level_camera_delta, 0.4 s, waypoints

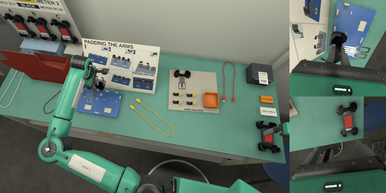R 592 791 144, -1 100 0, 98 1 -20, 110. L -289 867 438, 0 100 -1, -16 -1 -99, 17. Base. Camera 996, -1 92 39, 100 1 0

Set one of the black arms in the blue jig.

R500500500500500500500 L454553501501501501483 B500500500
